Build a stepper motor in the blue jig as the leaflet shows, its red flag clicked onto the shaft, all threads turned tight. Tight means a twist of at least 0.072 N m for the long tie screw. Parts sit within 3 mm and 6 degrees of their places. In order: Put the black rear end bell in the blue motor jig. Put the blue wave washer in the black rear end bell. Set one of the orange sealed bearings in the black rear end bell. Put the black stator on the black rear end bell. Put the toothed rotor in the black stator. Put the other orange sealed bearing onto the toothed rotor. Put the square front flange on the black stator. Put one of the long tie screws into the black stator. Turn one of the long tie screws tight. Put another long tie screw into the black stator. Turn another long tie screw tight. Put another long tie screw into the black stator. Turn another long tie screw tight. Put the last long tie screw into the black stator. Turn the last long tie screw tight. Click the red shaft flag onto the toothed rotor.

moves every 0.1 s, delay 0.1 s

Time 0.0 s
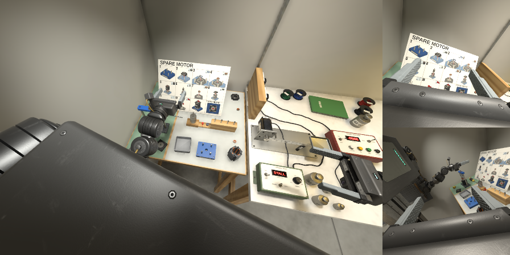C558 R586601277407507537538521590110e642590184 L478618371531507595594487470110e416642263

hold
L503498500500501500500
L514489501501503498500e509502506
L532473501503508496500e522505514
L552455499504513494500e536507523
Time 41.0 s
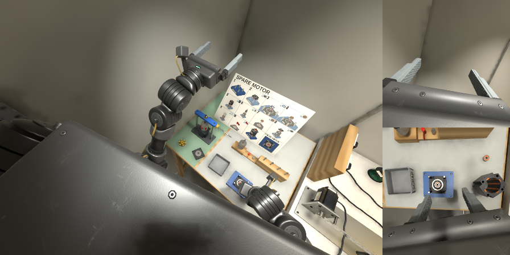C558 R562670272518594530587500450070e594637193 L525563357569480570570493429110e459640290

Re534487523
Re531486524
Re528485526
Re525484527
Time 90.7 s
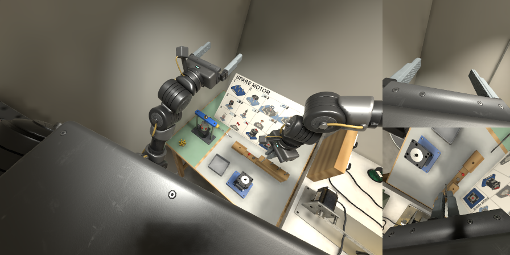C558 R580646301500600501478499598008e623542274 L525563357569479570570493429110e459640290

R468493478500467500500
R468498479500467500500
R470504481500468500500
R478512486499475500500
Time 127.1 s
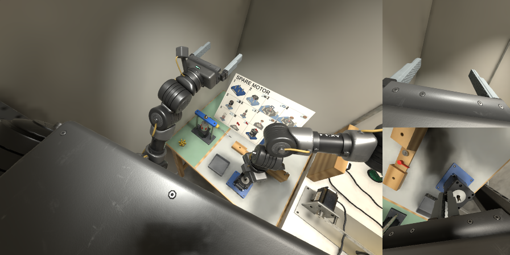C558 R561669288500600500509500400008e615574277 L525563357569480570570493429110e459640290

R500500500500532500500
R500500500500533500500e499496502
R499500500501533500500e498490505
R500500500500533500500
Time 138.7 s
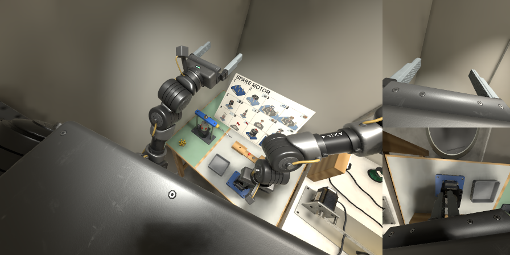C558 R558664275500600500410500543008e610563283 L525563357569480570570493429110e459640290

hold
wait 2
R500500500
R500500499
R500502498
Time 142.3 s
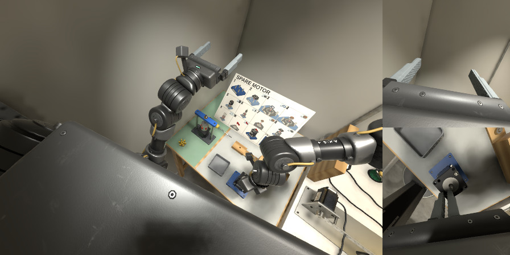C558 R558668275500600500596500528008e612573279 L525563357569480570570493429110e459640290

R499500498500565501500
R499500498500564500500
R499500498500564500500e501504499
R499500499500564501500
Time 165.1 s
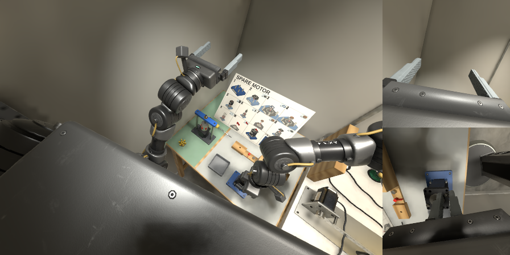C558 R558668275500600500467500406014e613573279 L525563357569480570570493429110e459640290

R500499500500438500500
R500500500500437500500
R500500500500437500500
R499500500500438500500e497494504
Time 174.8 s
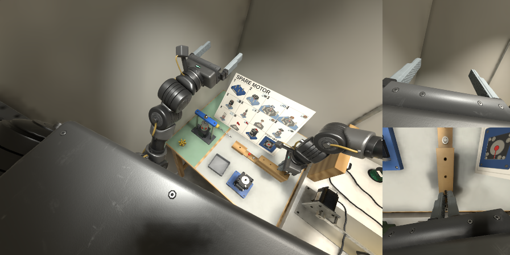C558 R606673296500600500550500586008e635564259 L525563357569480570570493429110e459640290

R500483500
R500478500
R500476500
R500475500
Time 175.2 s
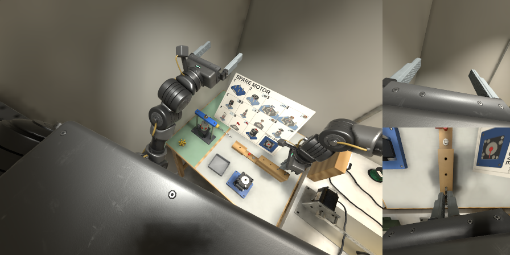C558 R606666296500600500550500586008e636559258 L525563357569479570570493429110e459640290

R500475500500499500500
R498476500500496500500
R495476499500491500500
R486475496500482500500
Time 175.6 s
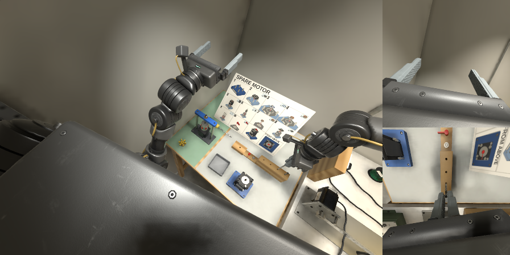C558 R605656296500600501545500589008e637552256 L525563357569480570570493429110e459640290

R476473494499474500500
R466476492499469500500e489478515
R461479490500467500500
R459483489500466500500
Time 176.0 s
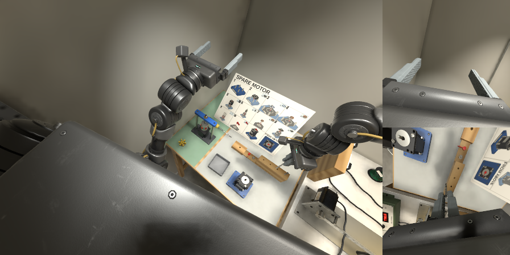C558 R594646293500600500507500600008e634545261 L525563357569479570570493429110e459640290

R459484489500467500500
R459486490499467500500
R459486490499467500500
R458487489499467500500
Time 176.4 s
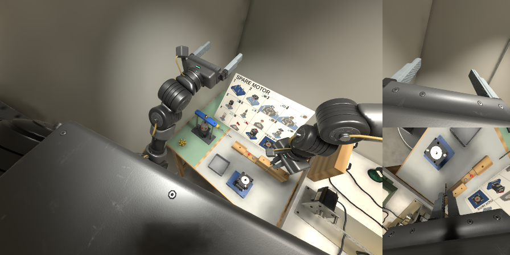C558 R579641290500600500466500594008e628541268 L525563357569480570570493429110e459640290

R457488489500467500500
R456490489500467501500e465490527
R459495489500468500500e463494527
R464508490500469500500
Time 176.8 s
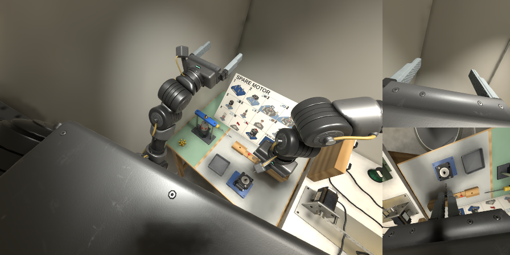C558 R560637285500600500424500565008e612537281 L525563357569479570570493429110e459640289

R472521493500474500500
R485529496500484501500
R495529499
R501519500500499500500
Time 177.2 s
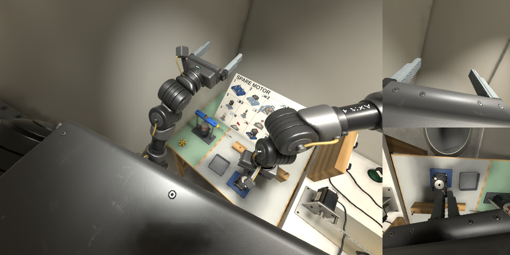C558 R553646283500600500410500544008e606547287 L525563357569480570570493429110e459640289

hold
hold
R499500499
hold
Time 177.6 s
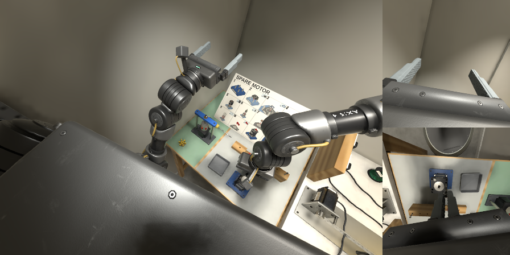C558 R553648283500600500410500544008e605549287 L525563357569479570570493429110e459640290

hold
R500500499
R499502499
R499504499
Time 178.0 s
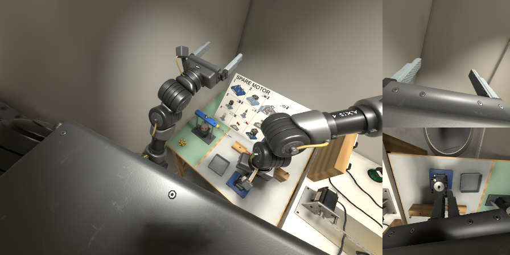C558 R552648283500600500410500544008e605549287 L525563357569480570570493429110e459640290

R499506500
R500506500
R500506500
R500506500
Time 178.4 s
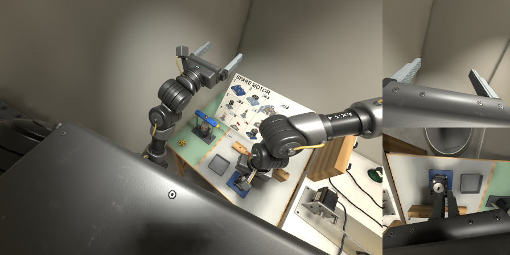C558 R552651283500600500410500544008e605552287 L525563357569480570570493429110e459640290

R500506500
R500506500
R500506500
R500506500
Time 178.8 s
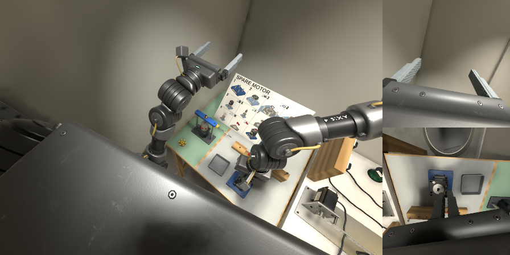C558 R553654283500600500410500544008e605554287 L525563357569480570570493429110e459640290

R501506499
R501506499
R500506500
R500506500
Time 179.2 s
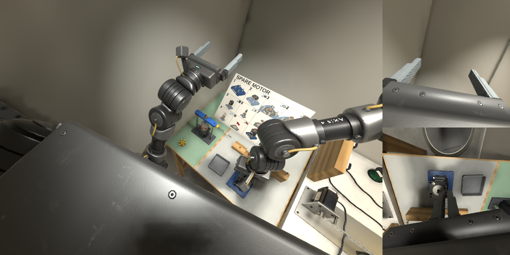C558 R553656283500600500410500544008e605556287 L525563357569480570570493429110e459640290

R500506500
R500506500
R500506500
R500506500
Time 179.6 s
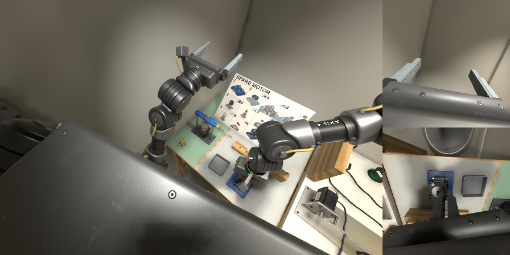C558 R553658283500600500410500544008e605558287 L525563357569480570570493429110e459640290

R500506500
R500506500
R500506500
R500506500
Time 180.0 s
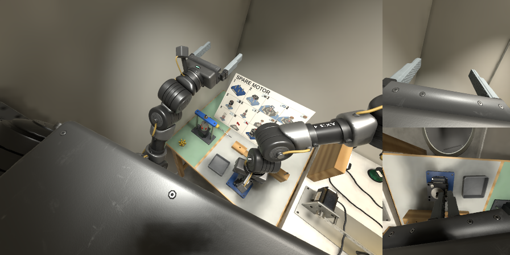C558 R553661283500600500410500544008e605561287 L525563357569480570570493429110e459640290

R500506499
R500506500
R500506500
R500506500
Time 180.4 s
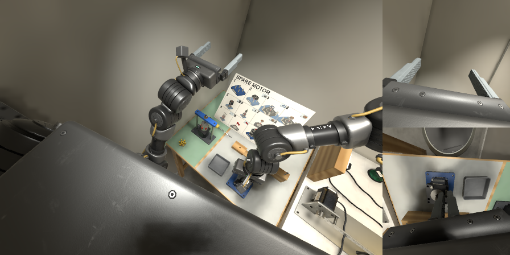C558 R553664283500600500410500544008e605563286 L525563357569480570570493429110e459640290

R499506499
R499506500
R500506500
R500506500
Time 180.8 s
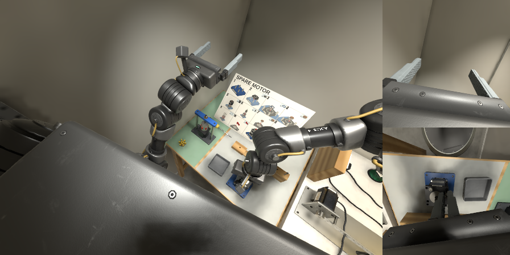C558 R553666283500600500410500544008e605565286 L525563357569480570570493429110e459640290

R500506500e499501501
R500506500e498502501
R500504500
hold
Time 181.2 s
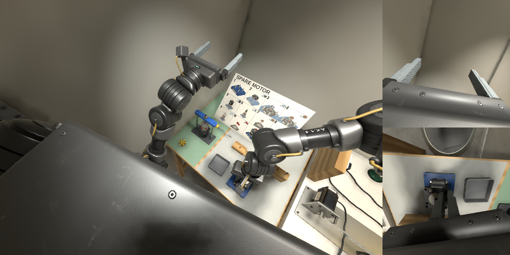C558 R553668283500600500410500544008e604566286 L525563357569480570570493429110e459640290

R500500500
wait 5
R500500500500525500500
R500500500500549500500
R500500500500562500500
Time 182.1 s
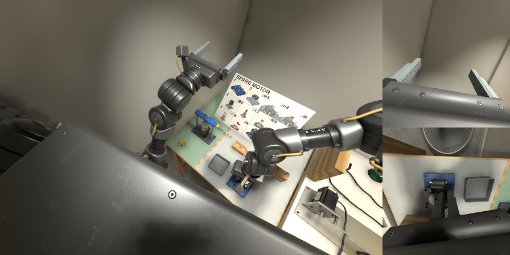C558 R553668283500600500416500554008e605566286 L525563357569480570570493429110e459640290

R500500499500563500500
R500500499500564500500e505507496
R500500499500564500500
R500500499500565500500
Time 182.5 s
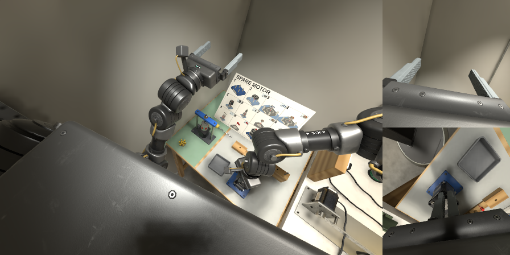C558 R553668283500600500486500599008e606570284 L525563357569480570570493429110e459640290

R500500499500565500500e503506497
R500500498500564500500
R500500498500564500500
R500500498500564500500
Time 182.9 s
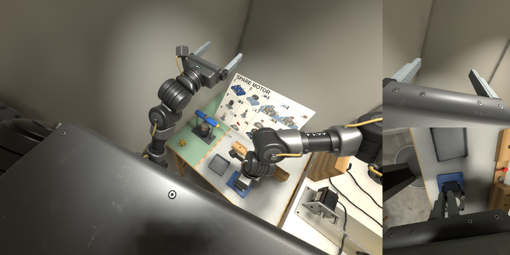C558 R553668283500600500576500565008e608573282 L525563357569480570570493429110e459640290

R500500498500564500500e502506497
R500500498500565500500e499496502
R500500498499565500500e498494503
R499500498499565501500
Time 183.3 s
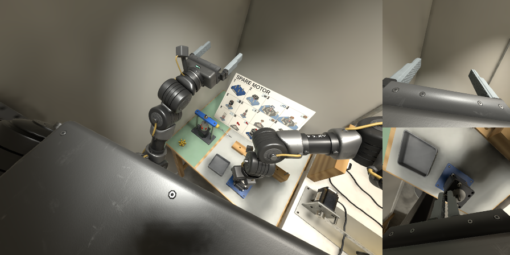C558 R553668283500600501598500483008e608573282 L525563357569480570570493429110e459640290

R499500498500564501500
R499500498500564500500e500502500
R499499498499564500500e497493504
R499499498499564500500
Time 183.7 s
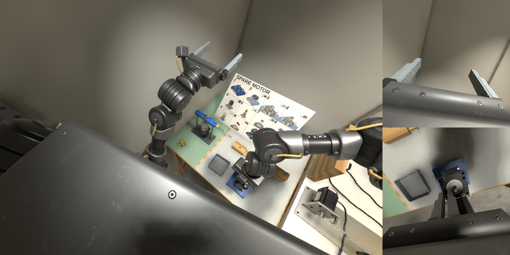C558 R553668283500600501558501419008e608575281 L525563357569480570570493429110e459640290

R498499499500564500500e501501500
R498499499500564501500
R498499499500564501500e499496502
R498499499500564501500e498493503
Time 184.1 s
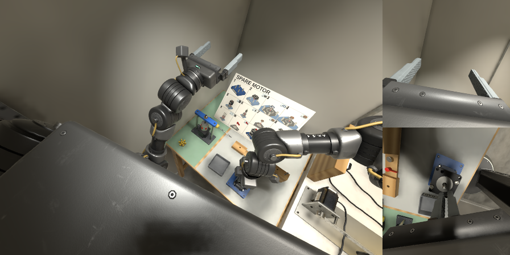C558 R553668283500600500463500407008e608574282 L525563357569480570570493429110e459640290

R499499499500564500500
R499499500500565500500
R499499500500561501510
R499499500500540501507
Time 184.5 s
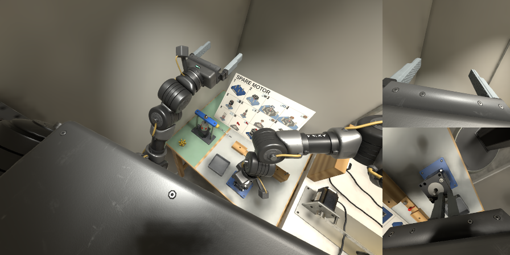C558 R553668283501600500409501459008e608574282 L525563357569480570570493429110e459640290

R500500500500517500500
R499500500
hold
hold
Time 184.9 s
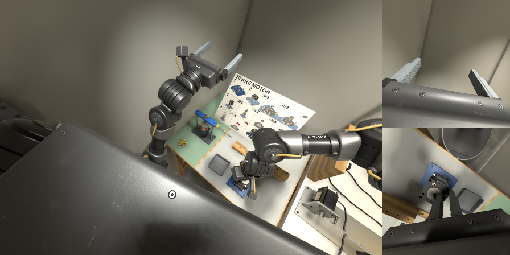C558 R553668283500600500400500494015e608576281 L525563357569480570570493429110e459640290

hold
hold
hold
hold
